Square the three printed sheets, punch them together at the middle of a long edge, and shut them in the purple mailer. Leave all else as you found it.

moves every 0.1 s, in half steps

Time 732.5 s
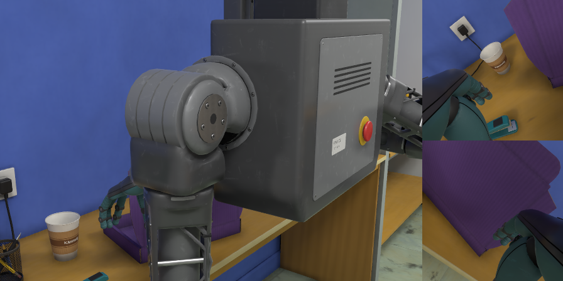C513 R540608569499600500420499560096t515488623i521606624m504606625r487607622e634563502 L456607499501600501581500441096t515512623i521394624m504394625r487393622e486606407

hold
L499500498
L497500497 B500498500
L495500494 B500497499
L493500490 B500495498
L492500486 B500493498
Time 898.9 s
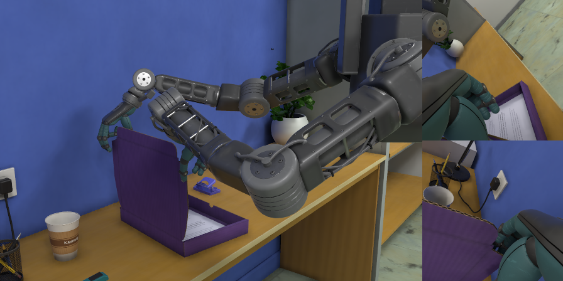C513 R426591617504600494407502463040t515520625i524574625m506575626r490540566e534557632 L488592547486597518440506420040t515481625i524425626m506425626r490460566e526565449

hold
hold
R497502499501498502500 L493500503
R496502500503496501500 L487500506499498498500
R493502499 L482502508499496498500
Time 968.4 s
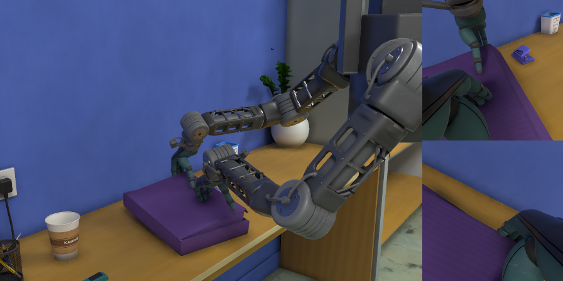C513 R476627635513599495449511585096t518487621i521599625m504599627r488607621e566570654 L507626592530591529562505421096t515512623i521394624m504393625r487393621e544589476

R501516502495498494500t497505502
R502514499494498492500t501504501
R502514499492498493500t501502501
R502514499492498493500t500498501
R502514499490496492500t497496500 Lm500502500
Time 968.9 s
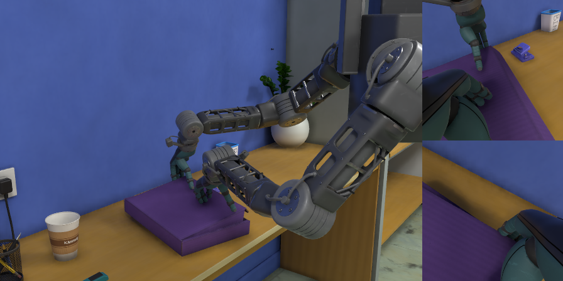C513 R476630635522596483450526583095t518491623i521601625m504602626r488607621e565570653 L507628592530591528562504421096t515512623i521394624m502395626r487393621e544589476

R502514499490498492500t499497500 Lm501501500
R500514500490498492500t499498499i498489503m501536486 Lm501499499
R500514500490498492500i498489503 Lm501498499
R502512499490498492500t499500500
R502510499492498493500
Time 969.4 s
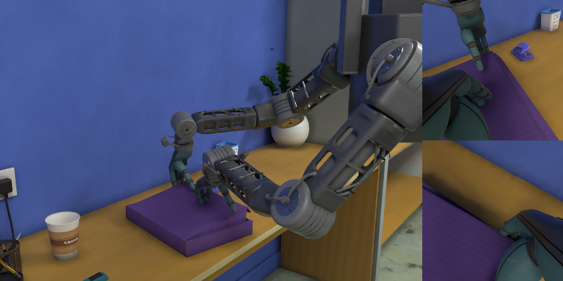C513 R476632634531590470453542578096t515488623i520604624m504605626r488607621e562571651 L507628592531591528562503421096t515512623i521394624m504394625r487393621e544589476

hold
Ri499487503
hold
Ri500487503
R503506501500498500500
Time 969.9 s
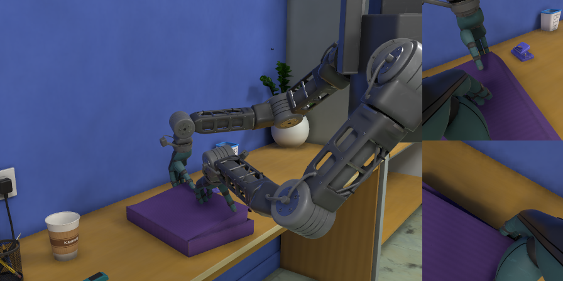C513 R476632634533589469454544577096t515488623i520604624m504606626r488607621e562571651 L507628592531591528562503421096t515512623i521394624m504394625r487393621e544589476

R500502504494498496500
R497496508486498489500m502532487
R494492511480500485500
R491490513476500482500i500487503
R491490515476500482500m501529487
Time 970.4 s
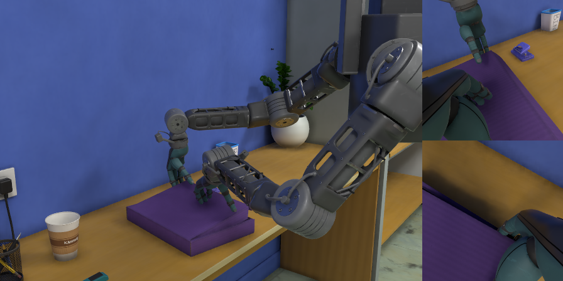C513 R475630635541581459459557571096t515488623i521605624m505610625r488607621e557569649 L507628592531591528562503421096t515512623i521394624m504394625r487393621e544589476

R491490515476498482500m501526488
R491490513477498484500m500524489
R491488513480498485500i500488503m500521490
R492488512483500488500i500489503m500517492
R495488509488500492500m499513494
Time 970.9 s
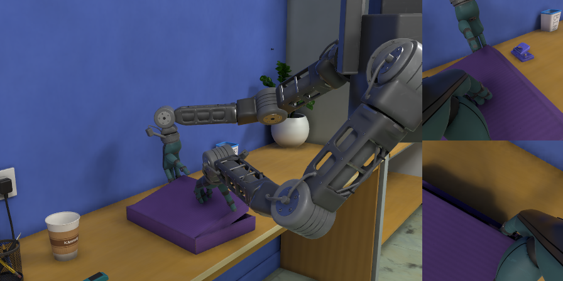C513 R474626638551566445467574559096t515488623i521599626m505619621r488607621e548566644 L507627592531591528562503421096t515512623i521394624m504393625r487393621e544589476

R496490506494500496500i500492502m499509496 Lm500501501
Rm499506498
Rm499504499
Ri500493501m499501500
Ri500494501m499499500 Lm499502501
Rm499496501
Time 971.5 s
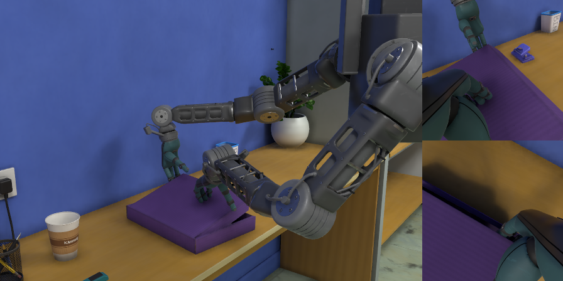C513 R473625638552564443469576557096t515488623i521598626m504619622r488607621e546564643 L507627592530591529562504421096t515512623i521394624m505393625r487393621e544589476

Rm499494502
Rm500491503
Rm500491502
Lm498501500
Ri500496501
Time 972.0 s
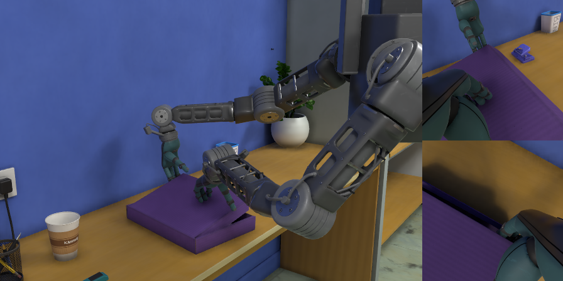C513 R473625638552564444469576557096t515488623i521598626m504608625r488607621e546564643 L507627592530591529562504421096t515512623i521394624m505394625r487393621e544589476

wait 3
Lm499501501
hold
hold
Ri500495501
hold
hold
Ri500496501 Lm499500500
hold
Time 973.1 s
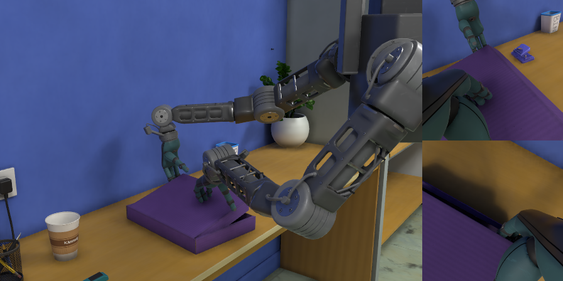C513 R473625638552564444469576557096t515488623i521600626m504607625r488607621e546564643 L507627592530591529562504421096t515512623i521394624m504394625r487393621e544589476

hold
hold
R499500503
R494500507
R493498508
R493498508i500495501
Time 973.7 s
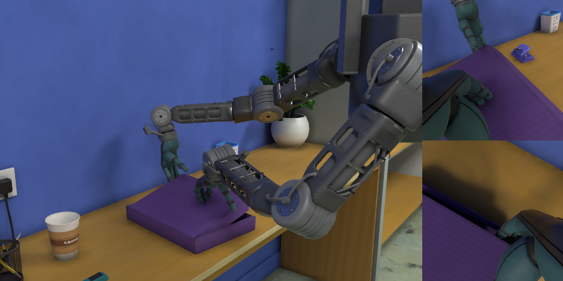C513 R472625639552564444469576557096t515488623i521600626m504607625r488607621e545564642 L507627592530591529562504421096t515512623i521394624m504393625r487393621e544589476

R493498508
R493500508 Lm499501501
R493500508
R493500508
hold
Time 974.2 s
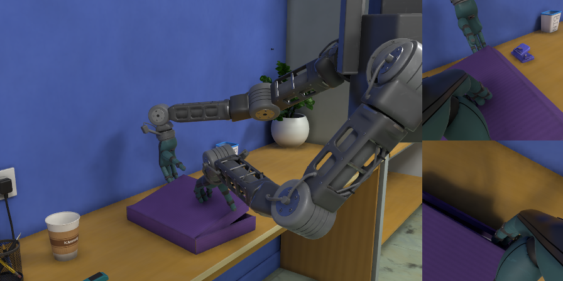C513 R470625641552564443469576557096t515488623i521599626m504607625r488607621e542562641 L507627592530591528562504421096t515512623i521394624m504394626r487393621e544589476

hold
Ri499497501 Lm499500500
hold
hold
R492488510i500497500 Lm499500500
R485474520500498500500t500505501i500498500m500493500r500494500
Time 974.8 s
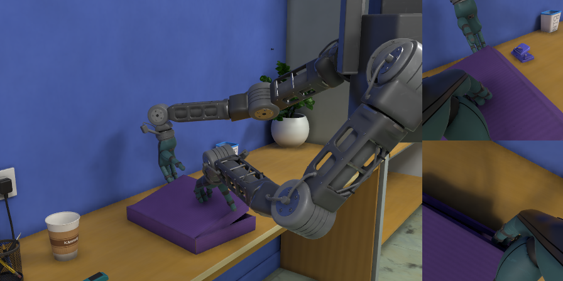C513 R470624642552564444469576557096t515488623i521598626m504607625r488607621e541561640 L507627592530591528562504421096t515512623i521394624m504394625r487393621e544589476

R485464520501490506500t500503501i500501500m500498501r500491500
R494462516500482513500t500510503i500497500m500495501r500491500
R505462511499474518500t500510502i500495500m500496500
R509460509498472521500t500504500i500499499
R510460507499470522500t500500499m500496500e548502546
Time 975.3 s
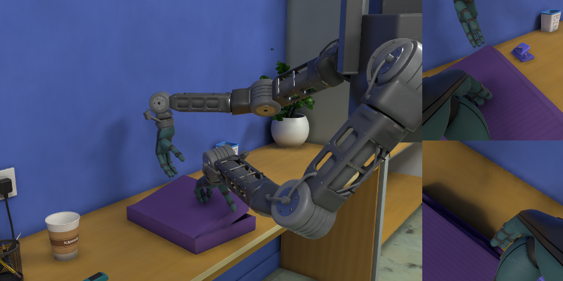C513 R468615646553570452452571551082t515499626i521593626m504599625r488597621e545559646 L507627592530591528562504421096t515512623i521394624m503393625r487393621e544589476

R513462505499470522500t499500500i500501500m500498500r500496500
R516470501499468522500t500514501i500492500m500495500r500495500
R518478496497468523500t500509500i500491500m500490500r500494500 Lm500501500
R520486491497468523500t500506499i500492499m500489500r500494500
R522492490499470522500t500497499i500498500m500495500r500494500
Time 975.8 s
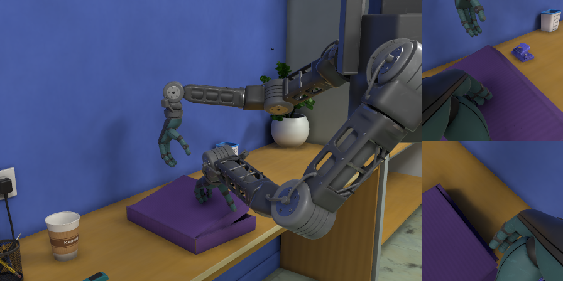C513 R472608647549580466426559533065t515508625i521587626m504589625r488590621e557560656 L507627592530591528562504421096t515512623i521394624m504393625r487393621e544589476

R523500487498472521500t500500499i500499500m500497500
R525504487498472521500t500505500i500496500m500498500 Lm500502501
R526508484498470521500t501519499i500488499m500494499
R527510481499470522500t500504500i500499500m500498500
R528512480499470522500t500495500i501504500m500501500
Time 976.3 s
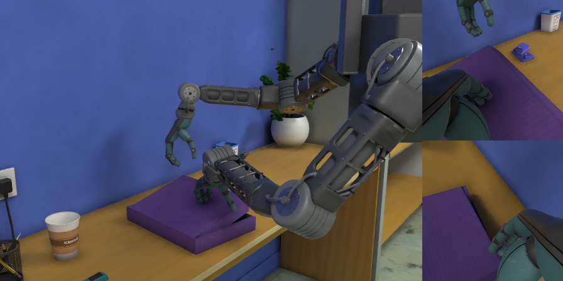C513 R478609644540589477411544512048t516518625i520579625m504583625r488586621e570561662 L507627592530591528562504421096t515512623i521394624m504393625r487393621e544589476

R528512480499470522500 Lm501502500
R528512480498470521500i500503500
R528512480498470521500
R530512480497470523500
R531512481497470523500
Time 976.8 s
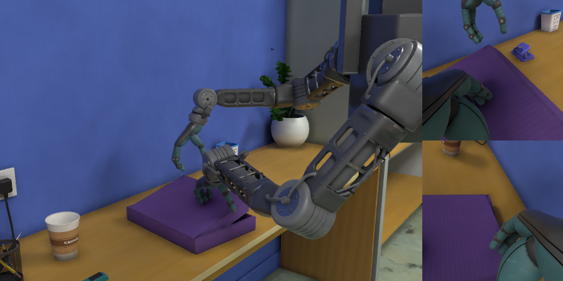C513 R484612639527595486404525487062t515508625i521585626m504586625r488586621e583558668 L507627592530591528562504421096t515512623i521394624m504393625r487393621e544589476

R531512481499470522500
R529512482499470522500 Lm500502501
R528512480499470522500
R529514482498470521500
R529514482498470521500
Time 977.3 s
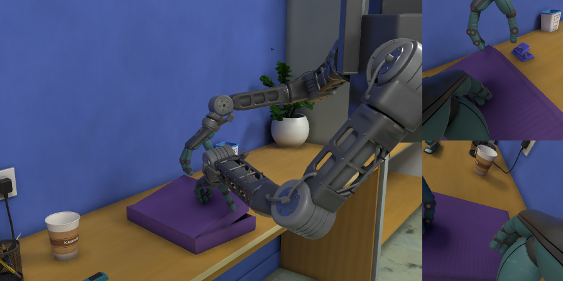C513 R490615635512599491407508465062t515508625i521585626m504586625r488586621e593552672 L507627592530591528562504421096t515512623i521394624m504394625r487393621e544589476

R529514482499470522500 Lm499502500
R529514482499468522500e523466512
R529512482499468522500e522470510
R529512482498470521500
R529514482498472521500
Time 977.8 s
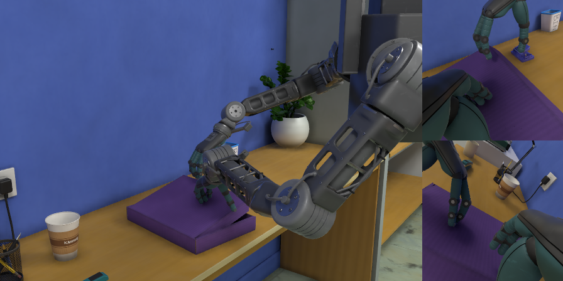C513 R496618631496600491420491441062t515508625i521585626m504586625r488586621e600546674 L507627592530591528562504421096t515512623i521394624m504394625r487393621e544589476

R519510489500482513500
Lm500502501
hold
hold
hold
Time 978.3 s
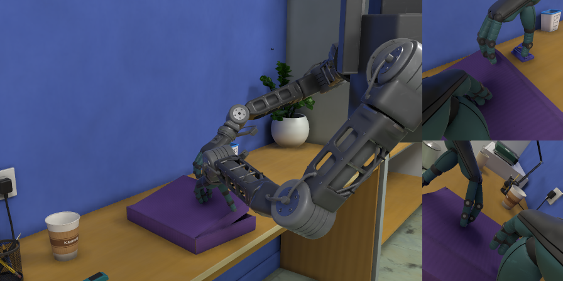C513 R499620629489599490427485433062t515508625i521585626m504586625r488586621e602545674 L507627592530591528562504421096t515512623i521394624m504394626r487393621e544589476

R503514501
R503528501
R503534501
R500530500 L502498499m500501500
R500526500 L498478501
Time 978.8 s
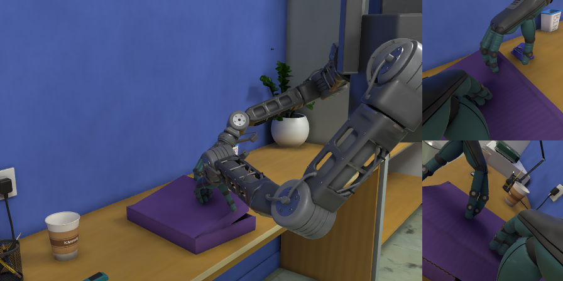C513 R499626629489599490427485433062t515508625i521585626m504586625r488586621e602550673 L507627592531591528562503421096t515512623i521394624m504394626r487393621e544589476

R500524500 L490460498498498501500
L463462491495496504500m500499500
L436482481490496507500
R500502500 L415502473489494509500
L405510471488494512500
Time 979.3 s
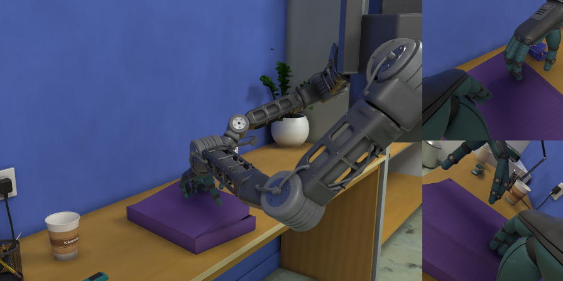C513 R499629629489599490427485433062t515508625i521585626m504585625r488586621e602553672 L496622588526594524564502423096t515512623i521394624m504394626r487393621e539584477

L402516468488494512500
L402516468486494513500e465464514
Rm500500501 L402516468486492513500
L404516469486492513500
L412522472489494509500
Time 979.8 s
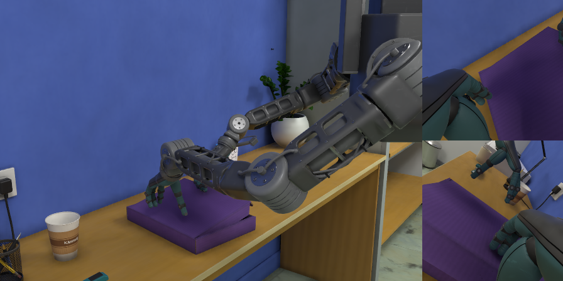C513 R499629629489599490427485433062t515508625i521585626m504585625r488586621e602553672 L471626580515598514568500427096t515512623i521394624m504394626r487393621e531576481

L425528475491494509500
L453542484494496507500e488482521
Rm500501500 L479554492495498504500e491486515
L497562497e491486515
L501558502e494486516
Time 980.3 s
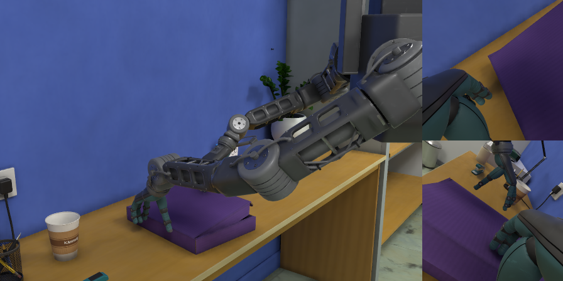C513 R499629629489599490427485433063t515508625i521585626m504586625r488586621e602553672 L461639577511599509570499428096t515512623i521394624m504394626r487393621e528571486

L509540509e494488511
L516520517e494490507
L516504515e498494501
Le499498498
hold
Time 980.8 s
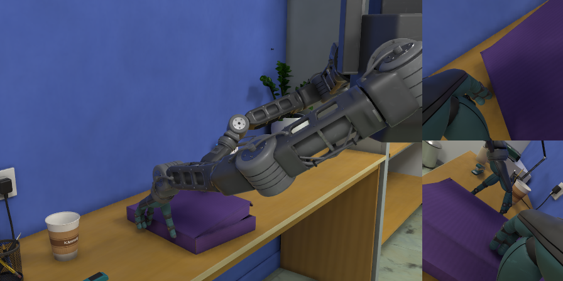C513 R499629629489599490427485433063t515508625i521585626m504586625r488586621e602553672 L463643579511599509570499429096t515512623i521394624m504394626r487393621e527569488

hold
hold
R495500494
R488500488
R483500486
R483500486
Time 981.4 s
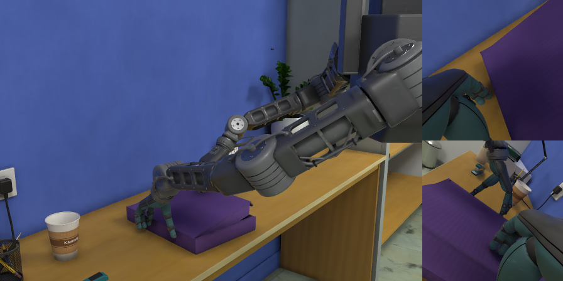C513 R498629627489599490427486433063t515508625i521585626m504586626r488586621e601555671 L463643579511599509570499429096t515512623i521394624m504394626r487393621e527569488

R486502489495498504500m500499500 L501500502
R491504489491498509500 Le496492500
R492504493488500512500 L503500503
R491504491489502514500 Le492490497
R491504491489500514500 L503500503
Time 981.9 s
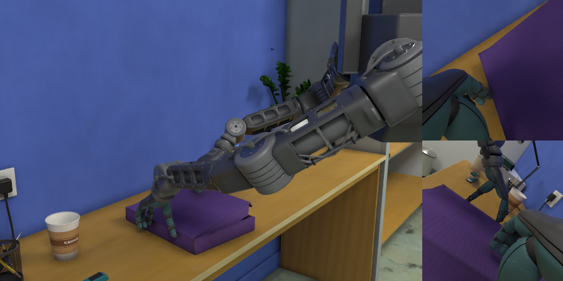C513 R495629625482597484429476434064t515506625i521585626m504585626r488586621e602561668 L464643580511599509570499428096t515512623i521394624m504394626r487393621e526568488

R491504491489500514500t500502500 L503500503e493490499
R491504491489500514500t500504500 L504500505e497490499
R491504491488500512500t500506500 L504498505501500502500e494490501
R491504491488500512500t500508500 L504500505t502500500e497494499
R491502491490500511500t501510500 Li502500500
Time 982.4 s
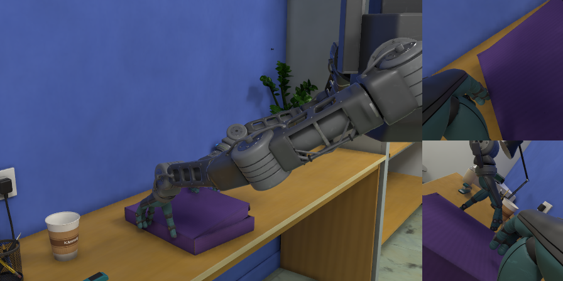C513 R493630623474593476431464437069t514502624i521585626m504585626r488586621e605569663 L464643580510599509570499429096t513512623i519394624m504394626r487393621e525566487

R491502491491500509500t501512500 L504500505502500499500t504500500i503500500
R491502489493500508500t501514500 Lt504499501i504500500
Rt501515500
R494500492t502515500 Lt505499501i505499500
Rt503516500 Lt506499501
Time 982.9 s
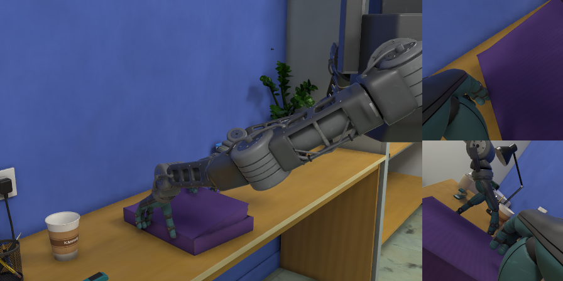C513 R491630622468590471434457439068t513503624i521585626m504585626r488586621e606573660 L464643579510599509571499429096t513513623i519395624m504394626r487393621e525566487

Rt503517500 Li506499500
Rt503518500
Rt503519500 Lt507498501
Rt503519500 Li506499500
Rt503520500
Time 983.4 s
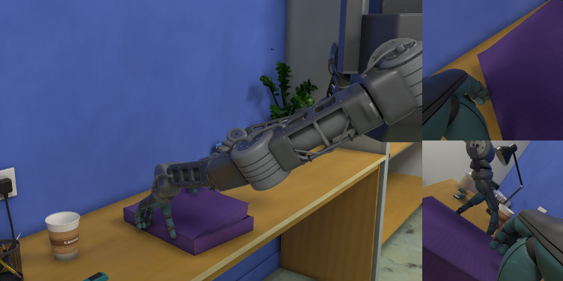C513 R491630622468590471434457439066t514504624i521585626m504585626r488586621e606573660 L464643579510599509571499429096t514513623i520394624m504394626r487393621e524566487

Lt507498501
Rt504520499 Li506500500
Rt504520499
hold
Rt504520499
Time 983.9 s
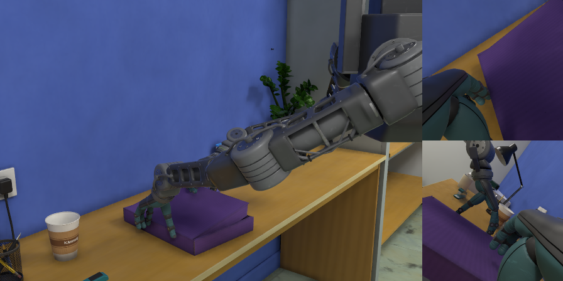C513 R491630622468590471434457439063t515507624i521585626m504585626r488586621e606573660 L463643579510599509571499429096t514513623i521394624m504394626r487393621e524566487

Lt507498501i506500500
Li506501500
Li506502501
Li505503501
Lt507498501i505504501
R493500490 Li505505501
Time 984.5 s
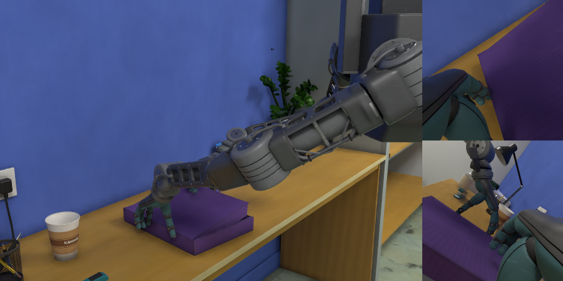C513 R491630622468590471434457439062t515508624i521585626m504585626r488586621e606573660 L463643579510599509571499430096t515513623i521395624m504394626r487393621e524566487

R488500488498498501500
R485500487 Lt507497501i505507502
R485500487496498502500 Li504508503
R490500487t502519499 Lt507496501i504510503
Li505508502
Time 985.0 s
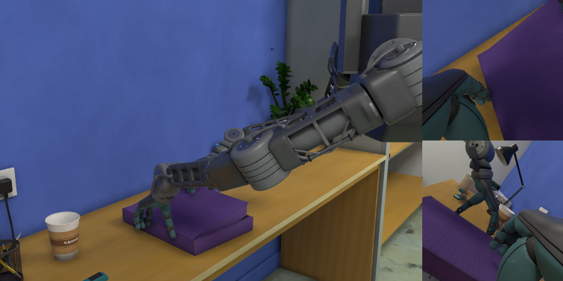C513 R489630621469590471434457438063t516508624i521585626m504585626r488586621e604573659 L463643579509599509571500430096t515514622i520398625m504394626r487393621e524566487

hold
Lt507495502
Rt501520499 Li506507502
Lt507494502i506508502
hold
hold
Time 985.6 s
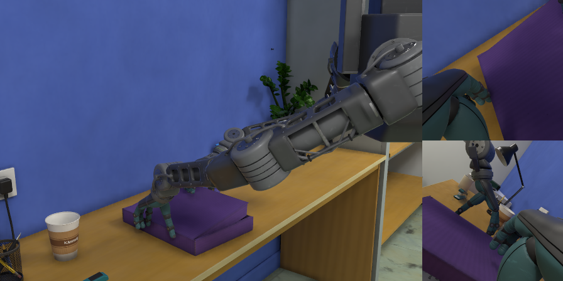C513 R489630621469590471434457438063t515508624i521585626m504585626r488586621e604573659 L463643579509599509571500430096t516513623i520399626m504394626r487393621e524566487

R495502489504500498500e488492508 Lt506494502i506508502
R493506490507500492500e480480518
R493506490510498489500 Li506509502
R494508492511500486500 Lt506494501
R496508491512500488500
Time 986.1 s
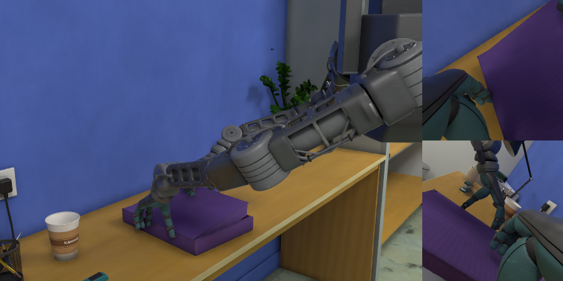C513 R489631621476595478431468435061t515509625i521585626m504585626r488586621e600568664 L463643579509599509571500430096t516511624i520401626m504394626r487393621e524566487

R497508493512500488500
R497508493512500488500
R497508493511500486500 Lt504498501i506507502
R498510495511500486500t501517499 Lt504500500
R501514497513500485500t501518498
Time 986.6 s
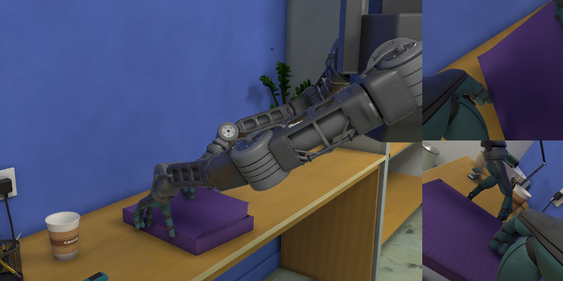C513 R489632621486598487429481432062t516508625i521585625m504585624r488586621e595564666 L463643579509599509571500430096t517509623i520402627m504394626r487393621e524566487

R504516500513500485500t500513499m500501502r500499500 Li507506501
R505518502514500483500t500510499i500496500m500499502r500494500 Lt503499500i507504501
R504514500511502486500t500516499i500491500m500496501
R504510498t501528497i500485499m500492500 Li506502500
Rt502540494i500480498m500490500 L513502509t502499500
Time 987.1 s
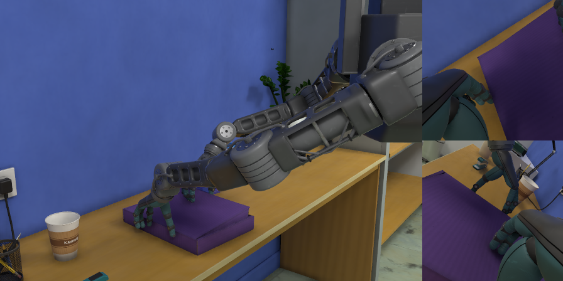C513 R489634622492599493428490432069t515502624i521586625m505586624r488581621e592564666 L463643579509599510572500430096t518509623i522403627m504394626r487393621e524566487

Rt503541494 Li506501500
Rt502539494 Lt501499500
Rt502534496i499486499m500493500 Li505502501
Rt502531497i499488499
Rt501524498i500492500m500496500 Lt500499500i505501500
Rt501519499i500495500m500497500 Lt499500500i505500500
Rt501516499i500497500m500498500
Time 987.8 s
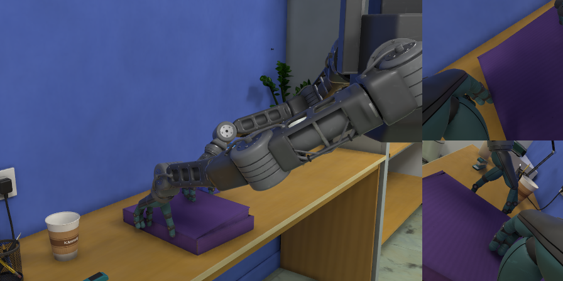C513 R489634622492599493428489432066t515503624i521583625m504584624r488581621e592564666 L463643579509599510572500430095t517508623i521403626m504394626r487393621e524566487

Rt501513500i500498500m500499501 Li505500500
Rt501512500i500499500 Lt499502501i505499500
Rt501510501i500500501m500500501 Lt499503501
Lt499503500
Rt501512500
